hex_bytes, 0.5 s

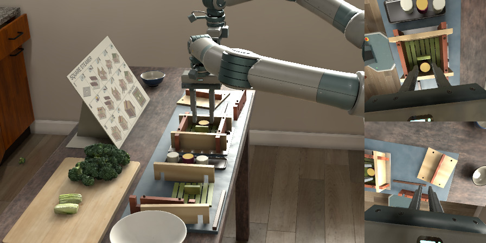R 87 812 2106, 0 100 0, 20 0 98, 20. L 27 898 1859, 0 100 0, -98 0 19, 46. Base. Camera 976, -2 44 90, 100 5 0

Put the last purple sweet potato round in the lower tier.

8017FB7FF800800800D7BBF08867507F98063D49FF800800800
